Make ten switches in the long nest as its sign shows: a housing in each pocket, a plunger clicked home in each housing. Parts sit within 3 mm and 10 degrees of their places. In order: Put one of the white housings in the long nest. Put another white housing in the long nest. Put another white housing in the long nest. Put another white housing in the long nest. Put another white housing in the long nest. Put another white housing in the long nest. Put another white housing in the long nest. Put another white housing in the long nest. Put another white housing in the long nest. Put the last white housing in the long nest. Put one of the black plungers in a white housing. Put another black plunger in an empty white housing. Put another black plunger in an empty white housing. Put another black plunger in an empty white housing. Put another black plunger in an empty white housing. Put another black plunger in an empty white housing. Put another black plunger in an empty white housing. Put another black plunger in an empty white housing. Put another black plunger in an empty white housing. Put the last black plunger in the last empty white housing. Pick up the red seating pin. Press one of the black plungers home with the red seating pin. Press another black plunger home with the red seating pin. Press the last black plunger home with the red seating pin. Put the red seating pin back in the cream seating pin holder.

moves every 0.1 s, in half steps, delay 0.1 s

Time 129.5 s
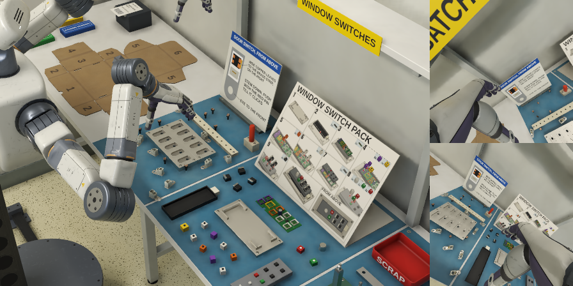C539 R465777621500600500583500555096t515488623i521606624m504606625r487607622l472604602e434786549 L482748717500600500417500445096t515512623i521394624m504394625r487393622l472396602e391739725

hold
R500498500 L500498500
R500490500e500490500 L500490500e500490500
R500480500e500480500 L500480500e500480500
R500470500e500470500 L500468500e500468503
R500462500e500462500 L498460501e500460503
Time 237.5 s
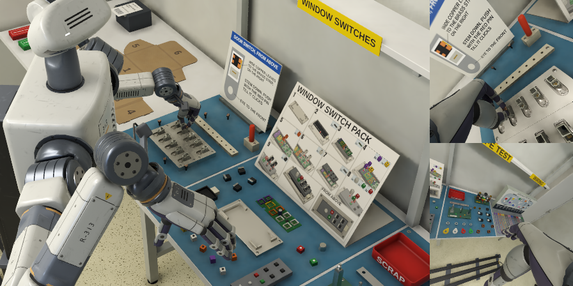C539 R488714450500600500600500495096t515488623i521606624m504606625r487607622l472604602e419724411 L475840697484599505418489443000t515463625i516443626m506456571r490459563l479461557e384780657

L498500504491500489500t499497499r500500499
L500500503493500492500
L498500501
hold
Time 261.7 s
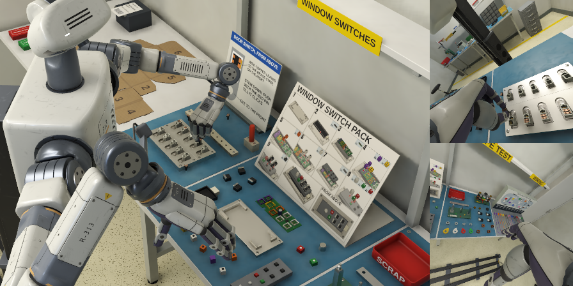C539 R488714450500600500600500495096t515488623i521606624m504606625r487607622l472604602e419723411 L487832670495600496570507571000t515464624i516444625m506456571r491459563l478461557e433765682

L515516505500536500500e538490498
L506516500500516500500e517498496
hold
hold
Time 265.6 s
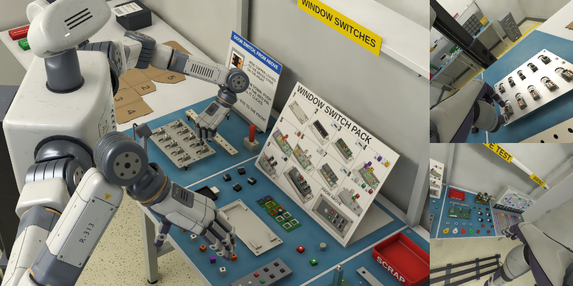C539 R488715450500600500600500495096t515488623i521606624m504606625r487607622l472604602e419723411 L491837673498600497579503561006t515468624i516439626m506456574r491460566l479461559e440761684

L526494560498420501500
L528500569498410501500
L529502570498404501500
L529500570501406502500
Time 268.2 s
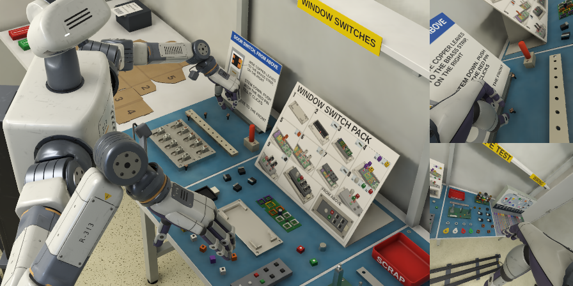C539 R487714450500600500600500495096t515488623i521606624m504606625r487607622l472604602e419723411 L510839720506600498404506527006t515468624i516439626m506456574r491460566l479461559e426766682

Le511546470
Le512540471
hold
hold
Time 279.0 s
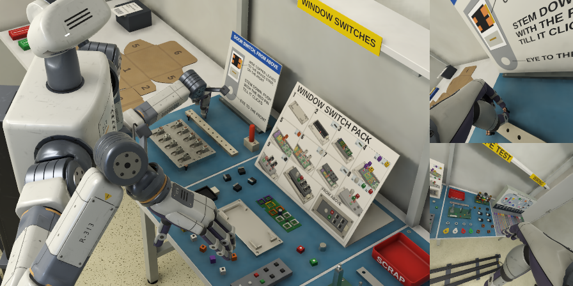C539 R488714450500600500600500495096t515488623i521606624m504606625r487607622l472604602e419723411 L490844720502600506480506402002t515466624i516442626m506456574r490460566l479461559e422804638

Lt500498499i500503498m500500498r500500499l500500499
Li500502499m500500497r500500498
L499490498500502500500t501495499i501503499l500500498
L496470495500508500500m500500498r500500498
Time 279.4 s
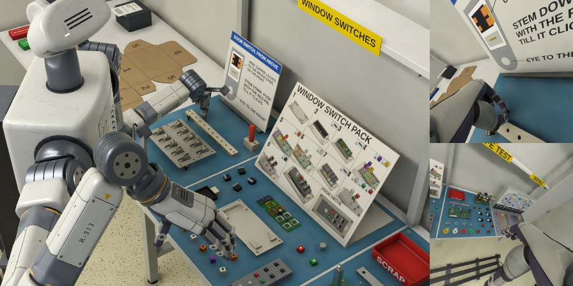C539 R488714450500600500600500495096t515488623i521606624m504606625r487607622l472604602e419723411 L490844720502600506480506402002t515466624i516443625m506456573r490460565l479461558e422804638

L487450488500526500500
L475440477500550500500m500500499e414476530
L464448465500574500500
L458470457500588500500
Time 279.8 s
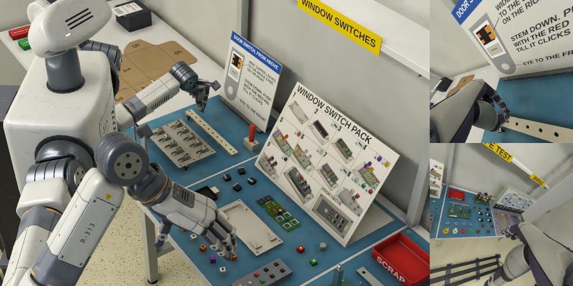C539 R488715450500600500600500495096t515488623i521606624m504606625r487607622l472604602e419723411 L488836718502600505464506407001t515466624i517443625m506456571r490460563l479461557e414802640

L454490453497598500500
L454500453497600500500
L455500454499598498500e408410556
L454500453499598498500e437422547
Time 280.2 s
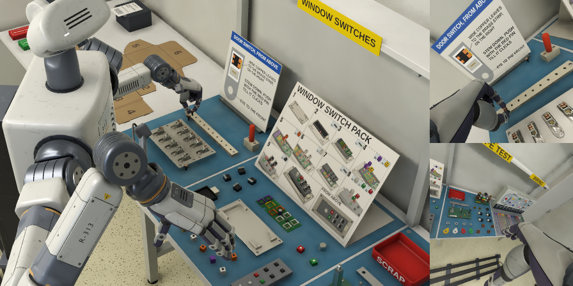C539 R487714450500600500600500495096t515488623i521606624m504606625r487607622l472604602e419724411 L478832707504600502411505454001t515466624i517443625m506456571r490460563l479461557e389788650

L452500454497600500500e463438540
L454498453497600500500
L454500453497600500500
L454500453497600500500
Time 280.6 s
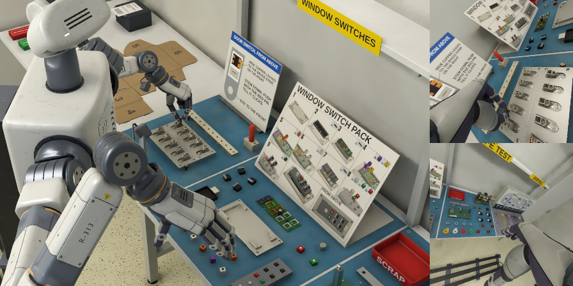C539 R487714450500600500600500495096t515488623i521606624m504606625r487607622l472604602e419724411 L470832699504600499401504511001t515466624i517443625m506456571r490460563l479461557e379775658

L458502457497594500500
L463506461497584500500
L471512470497564500500
L481518482498538501500
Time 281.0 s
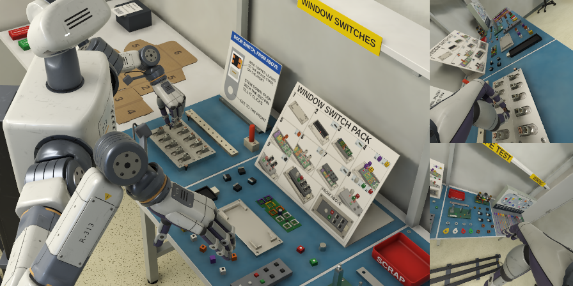C539 R488714450500600500600500495096t515488623i521606624m504606625r487607622l472604602e419724411 L462832690503600496426505567001t515466624i517443625m506456571r490460563l479461557e382770664

L491516492500518500500
hold
hold
hold
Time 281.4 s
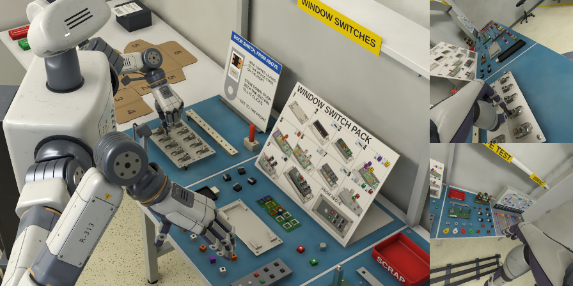C539 R488714450500600500600500495096t515488623i521606624m504606625r487607622l472604602e419724411 L460835687503600495440505580001t515466624i517443625m506456571r490460563l479461557e383770666

L502504499510496505500
L503508495522494507500
L502512493527496506500
L499512493523498502500
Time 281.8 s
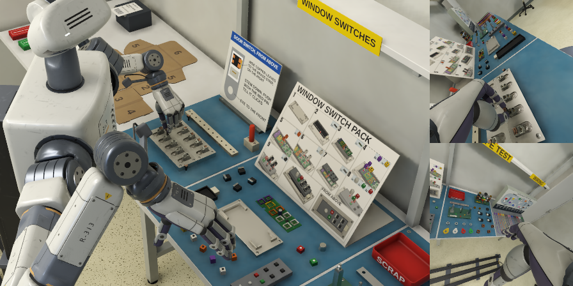C539 R488714450500600500600500495096t515488623i521606624m504606625r487607622l472604602e419724411 L460836687500600502438498578001t515466624i517443625m506456571r490460563l479461557e382769665

L499516496521500500500
L500518497520500499500
L502516499514500498500
L500508500
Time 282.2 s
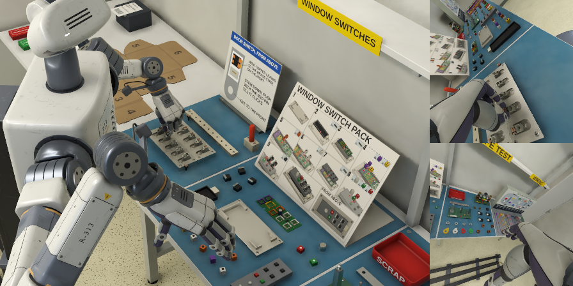C539 R487714450500600500600500495096t515488623i521606624m504606625r487607622l472604602e419723411 L460839687499598518438485577001t515466624i517443625m506456571r490460563l479461557e379769663

L500504500497500500500
L502502499490500501500
L502502499487500501500
L500500500490500501500
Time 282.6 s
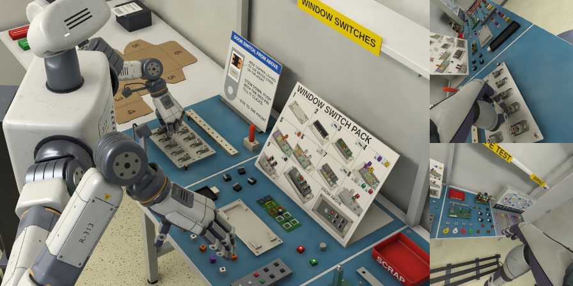C539 R487714450500600500600500495096t515488623i521606624m504606625r487607622l472604602e419723411 L460840687499599516437487577001t515466624i517443625m506456571r490460563l479461557e379770663

L498500501493500501500
L498500501494500500500
hold
hold
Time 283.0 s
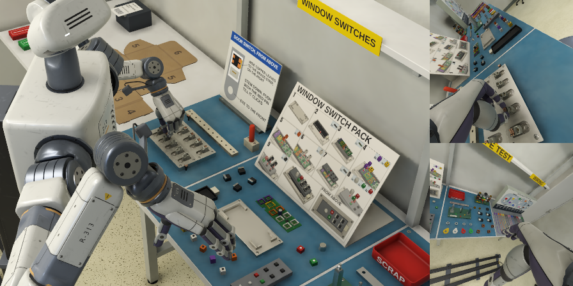C539 R488714450500600500600500495096t515488623i521606624m504606625r487607622l472604602e419724411 L460840687499599511437491577001t515466624i517443625m506456571r490460563l479461557e380770663

hold
Lt501498500i500502500
Lt499500500i500501500
Lt500502500i500498500
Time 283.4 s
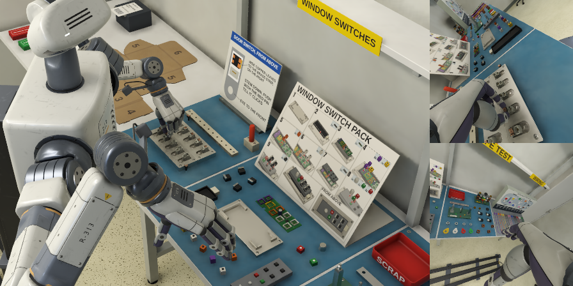C539 R488714450500600500600500495096t515488623i521606624m504606625r487607622l472604602e419724411 L460840687499599511437491577002t515466624i516443626m506456571r490460563l479461557e380770663

Lt500504500i500496500
hold
Lt500502500i499496500m500500501r500500501l500500501
Li499497500m500500502r500500502
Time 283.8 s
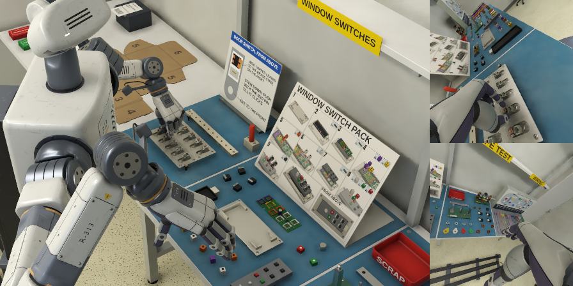C539 R488715450500600500600500495096t515488623i521606624m504606625r487607622l472604602e419724411 L460840687499599511437491577006t515469625i516440626m506456571r490460563l479461557e380770663

Ll500500502
Lm500500502r500500502
hold
Lm500500501
hold
L503494500
L504484502500498500500
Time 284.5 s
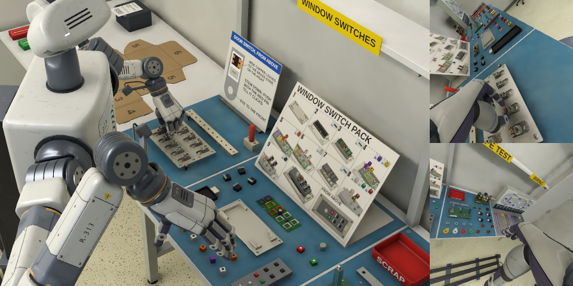C539 R488714450500600500600500495096t515488623i521606624m504606625r487607622l472604602e419724411 L460840687499599511437491577008t515470624i516437626m506456574r490460566l478461559e380770663

L520478504499486498500
L542482509497468500500
L570488513496446498500e525516505
L596494519495426497500
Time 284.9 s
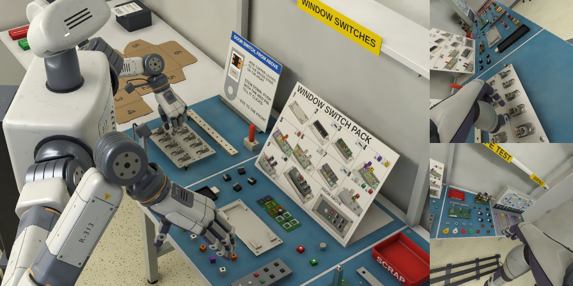C539 R487714450500600500600500495096t515488623i521606624m504606625r487607622l472604602e419724411 L464837687499600510430492571008t515470624i516437626m506456574r490460566l478461559e381771664

L612498522493414495500
L619500524495408494500
L619500524496408493500e563556485
L619500521498408491500e576570471
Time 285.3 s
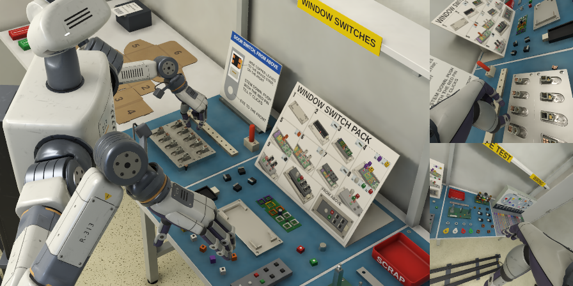C539 R488714450500600500600500495096t515488623i521606624m504606625r487607622l472604602e419724411 L481836691497600505405495532008t515470624i516437626m506456574r490460566l478461559e390777664

L619500521501408492500e595580457
L619500521501406492500e615582443
L616502521503408492500e632576433
L611506520503414492500
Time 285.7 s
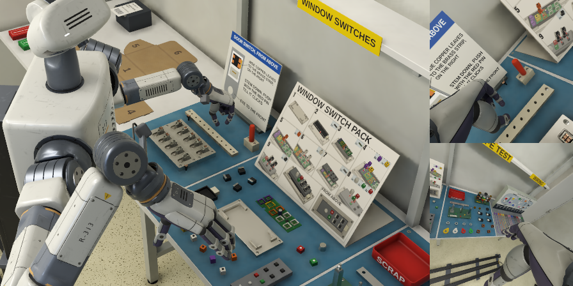C539 R487714450500600500600500495096t515488623i521606624m504606625r487607622l472604602e419723411 L507836697500600501408501462008t515470624i516437626m506456574r490460566l478461559e408791657

L593508515503428495500
L565512510503450497500
L536512505504470499500
L514508501
